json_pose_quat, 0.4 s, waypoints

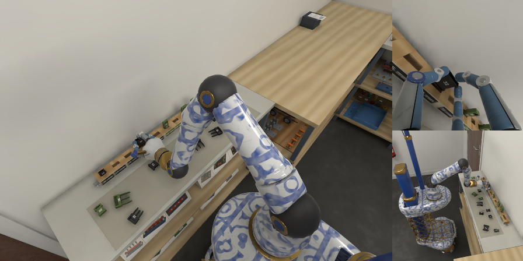R 659 57 91, 98 -3 -19, 7 -88 47, 27, tips 0 -28 146, 2 2 142, -28 18 147. Base. Camera 101 283 793, 45 -45 -77, -73 -69 -2
{"arm": {"position": [0.659, 0.057, 0.091], "rotation": [0.166, 0.751, 0.180, 0.613], "gripper": 0.027, "thumb": [0.000, -0.028, 0.146], "index": [0.002, 0.002, 0.142], "middle": [-0.028, 0.018, 0.147]}, "base": [0.000, 0.000, 0.000]}

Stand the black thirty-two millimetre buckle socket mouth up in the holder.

{"arm": {"position": [0.659, 0.055, 0.086], "rotation": [0.168, 0.751, 0.182, 0.612], "gripper": 0.012, "thumb": [0.000, -0.022, 0.145], "middle": [-0.023, 0.012, 0.146]}}
